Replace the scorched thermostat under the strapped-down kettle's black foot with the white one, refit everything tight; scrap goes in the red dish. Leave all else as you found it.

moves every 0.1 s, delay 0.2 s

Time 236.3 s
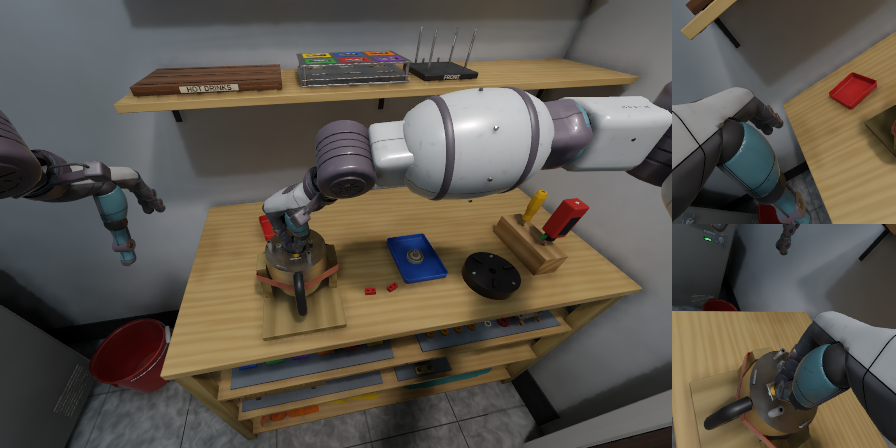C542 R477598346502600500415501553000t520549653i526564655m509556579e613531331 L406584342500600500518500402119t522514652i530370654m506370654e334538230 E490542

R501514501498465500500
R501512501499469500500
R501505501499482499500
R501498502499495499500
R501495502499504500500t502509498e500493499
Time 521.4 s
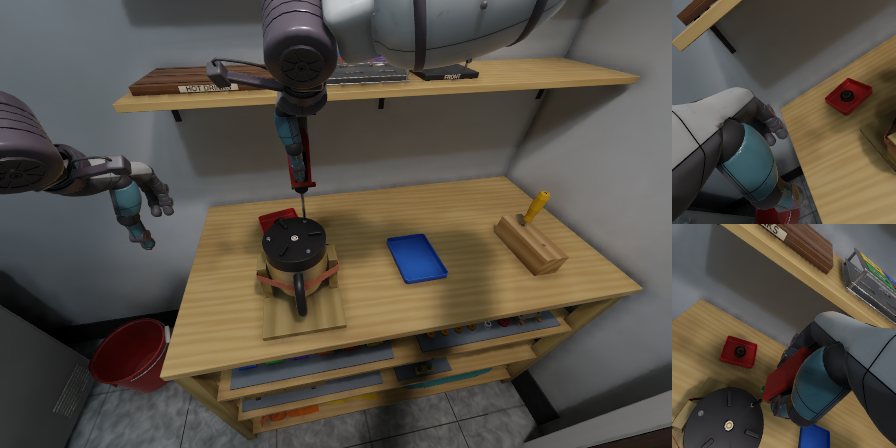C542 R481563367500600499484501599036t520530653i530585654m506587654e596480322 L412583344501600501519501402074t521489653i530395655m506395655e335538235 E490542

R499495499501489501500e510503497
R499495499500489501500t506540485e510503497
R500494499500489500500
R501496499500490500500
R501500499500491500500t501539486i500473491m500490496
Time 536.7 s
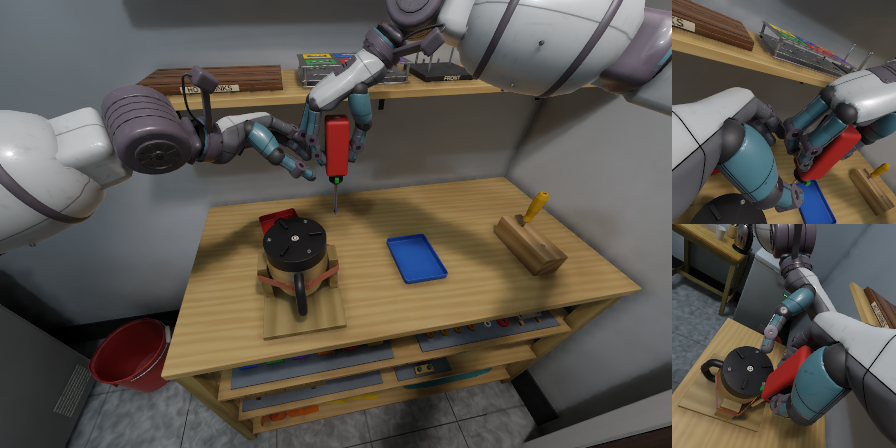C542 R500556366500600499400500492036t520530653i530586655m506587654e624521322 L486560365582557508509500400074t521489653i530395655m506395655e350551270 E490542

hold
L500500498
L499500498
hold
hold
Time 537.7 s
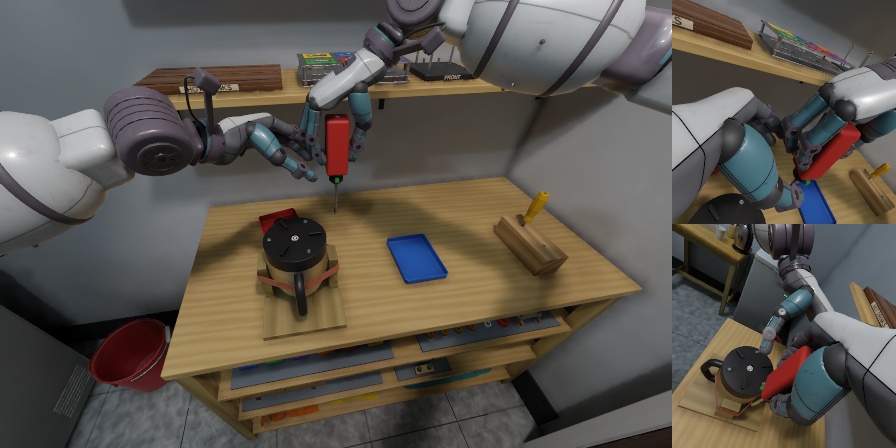C542 R500556366500600499400500492036t521530653i530585655m506587654e624521322 L488561365582557508509500400074t521489653i530395655m506395655e351551270 E490542

L526518504e515513518
L519513501e511509513
L510506496e505505505
L504502491
L500499491
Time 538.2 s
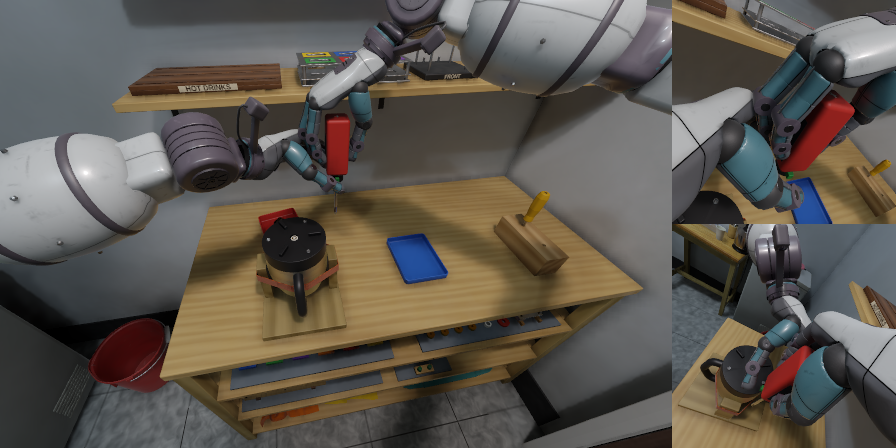C542 R500556365500600498400500492036t521530653i530585655m506587654e624521322 L499569367582557508509500400074t521489653i530395655m506395655e358557279 E490542

L501500490
L502499489500500500500
L502499489
Rt505539486 L501500499
L499498510
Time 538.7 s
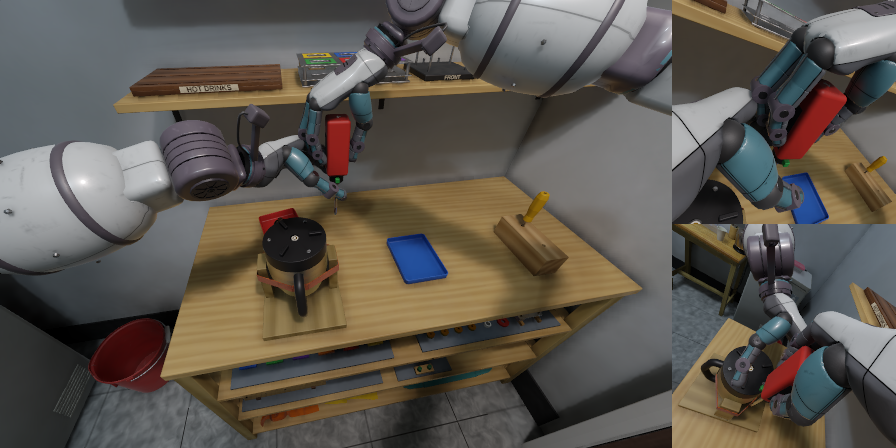C542 R500556365499600499400499492036t521530653i531585654m507587654e624521322 L500569362582557507509499400074t521489653i530394655m506395655e358559278 E490542

R499499502500501499500 L489492511i500502500e496490498
L477484505e487483487
L466476499e480479478
L463474497e480480475
L475482498
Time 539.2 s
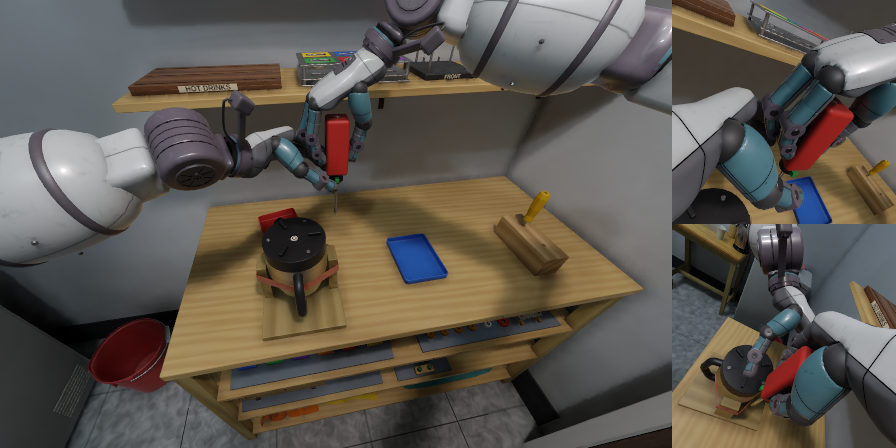C542 R500556366500600499400500492036t521530653i530585654m506587654e624521322 L494565365582557508509500400074t521489653i530395655m506395655e355556276 E490542

hold
hold
hold
hold
L499499499
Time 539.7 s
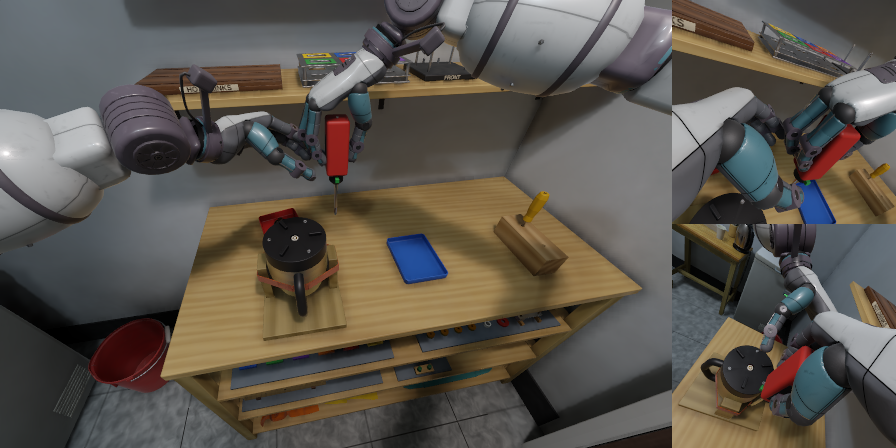C542 R500556366500600499400500492036t521530653i530585654m506587654e624521322 L486559365582557508509500400074t521489653i530395655m506395655e350550269 E490542

L503502500
L512509502
L522516505
R501500501 L529520506
L528519505e517514520
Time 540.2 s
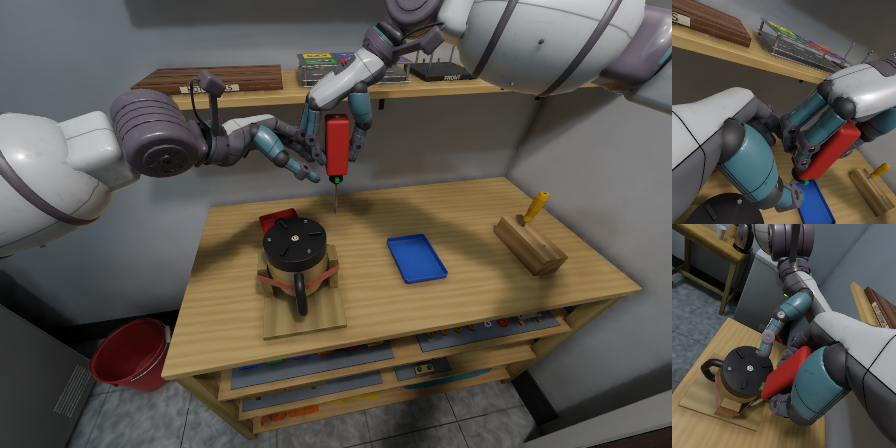C542 R500556366500600499400500492036t521530653i530585654m506587654e624521323 L489562365582557508509500400074t521489653i530395655m506395655e352552271 E490542

L522516503e514510516
L514509499500499500500
L506505493
L502500490
L501500490
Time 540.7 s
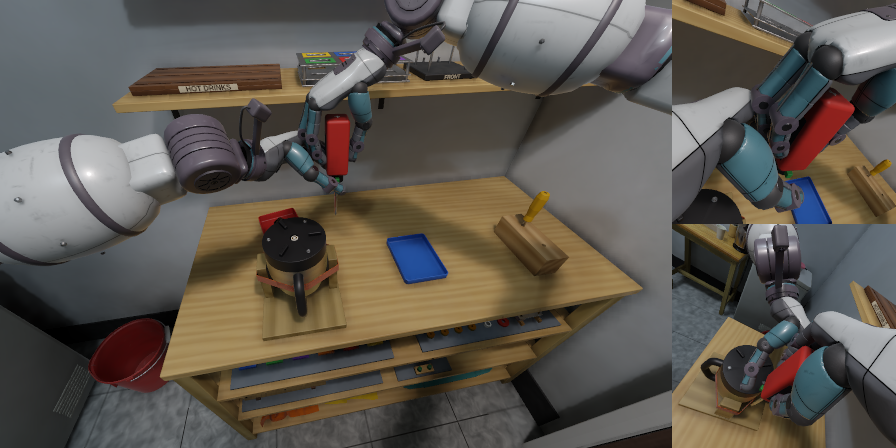C542 R500556366500600499400500492036t521530653i530585654m506587654e624521322 L500569367582557508510500400074t521489653i530395655m506395655e358558280 E490542

L502499489
L503499486
L502499492
L501499506i500501500
L494495513
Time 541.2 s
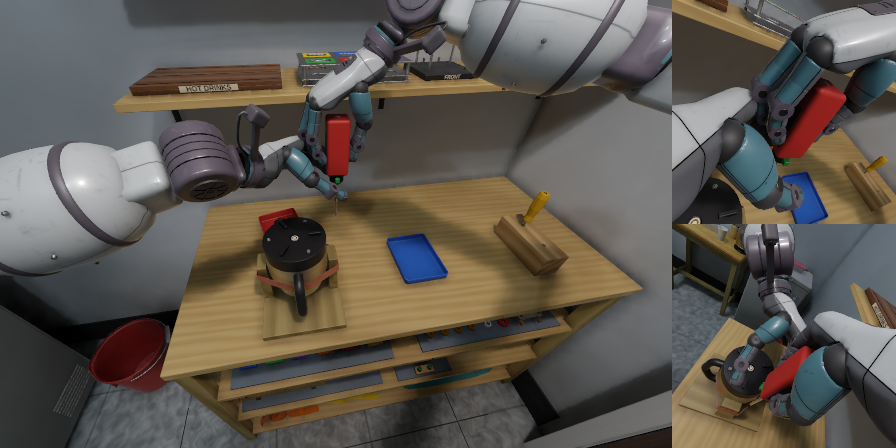C542 R500556365500600499400500491036t522530653i531585654m507586654e624521322 L500569362582557507510499401075t521489653i530393654m506395655e357559278 E490542

L483488509e492485493
L471480502
L463473498
L468478497500500500500
L483488499
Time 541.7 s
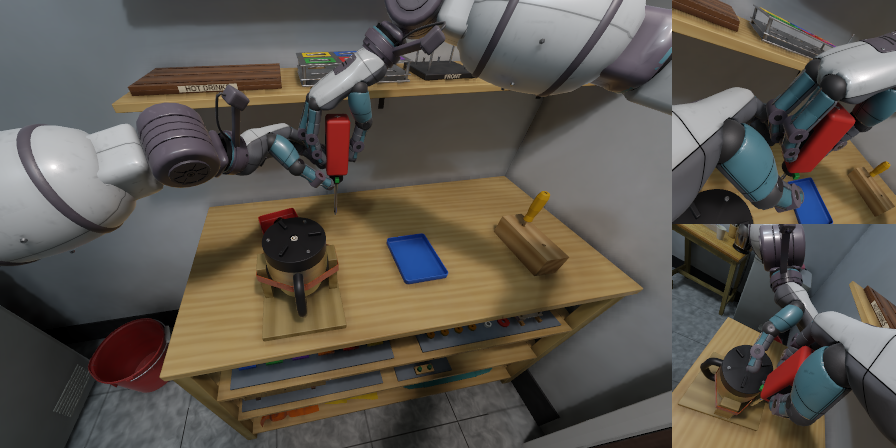C542 R500556366500600499400500492036t522530653i530585654m506586654e624521322 L492564365582557508510500401074t521489653i530395655m506395655e354554275 E490542

hold
hold
hold
L500499499
L500500498
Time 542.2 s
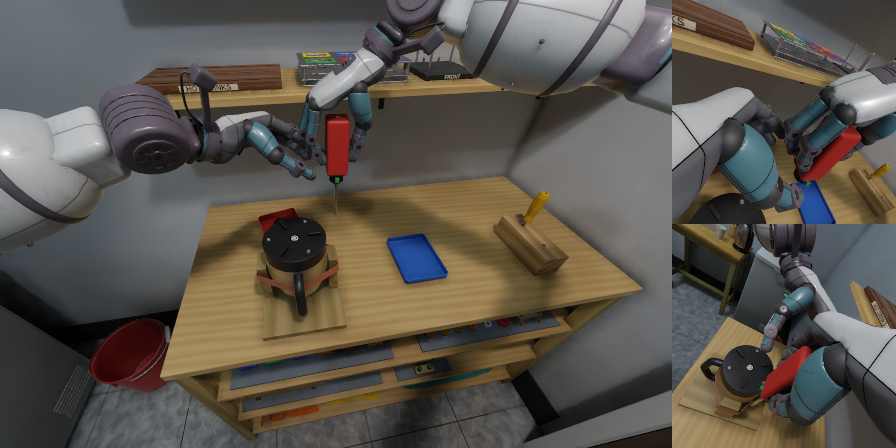C542 R500556366500600499400500492036t522530653i530585654m506586654e624521322 L486559365582557508510500400074t521489653i530395655m506395655e350551269 E490542

L506506498
L513514499
L520521500e510511512
L524522501
L522518501
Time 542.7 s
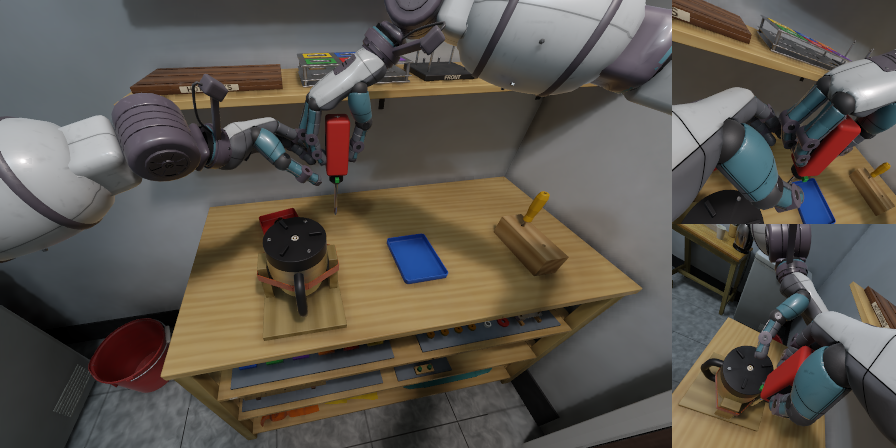C542 R500556366500600499400500492036t522530653i530585654m506586654e624521322 L489563364582557508510500400074t521489653i530395655m506395655e351553271 E490542

L517513500
L509506496
L503501491
L500499490
L500500491
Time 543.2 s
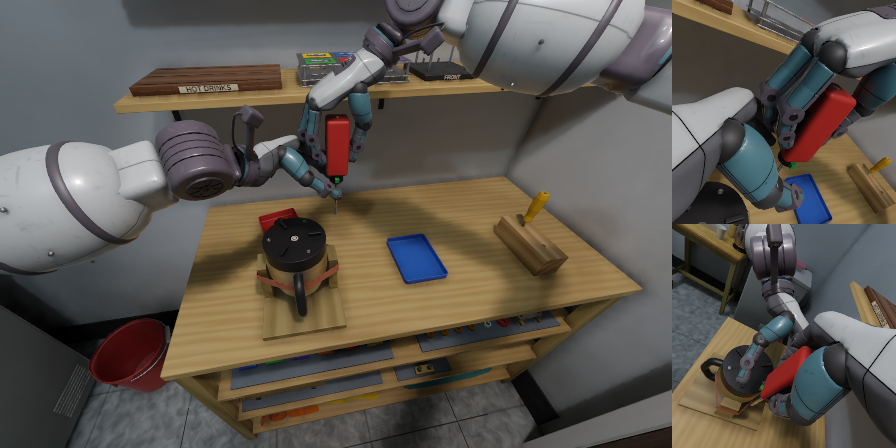C542 R500556366500600499400500492036t522530653i530585654m506586654e624521322 L498570364582557508510500400074t521489653i530395655m506395655e357559277 E490542

L501500490
L502499491i500504500
L501499501i500504500
L498498510e501494503
L488492509
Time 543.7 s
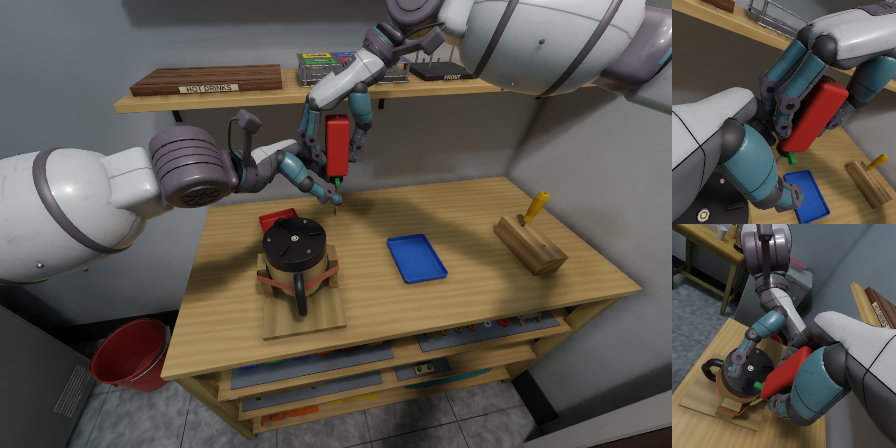C542 R500556365500600499400500492036t522530653i531585654m507586654e624521322 L498570360582557508510499401075t521489653i529393654m506395655e355560275 E490542

L476483504
L466476499i500499500
L464474498
L476483498
L491494499
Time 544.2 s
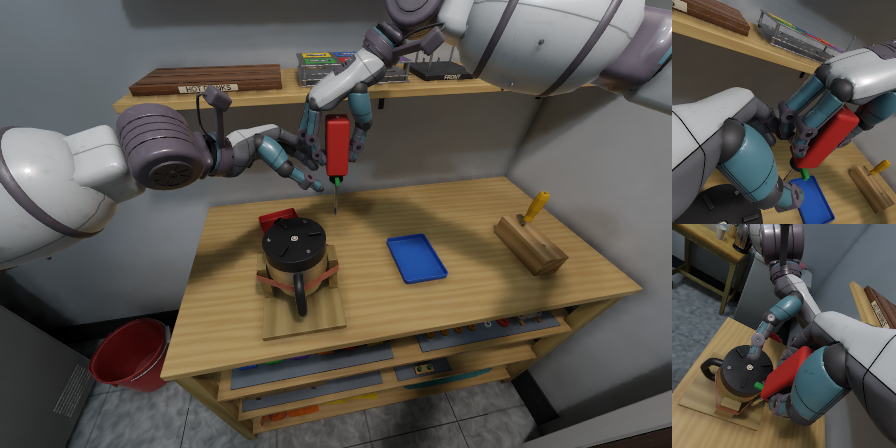C542 R500556366500600499400500492036t522530653i530585654m506586654e624521322 L487563362582557508510500401073t521489653i530396654m506395655e351554270 E490542

L500501501
hold
hold
hold
R510496500500503500500 L486503496500500505500e494490492
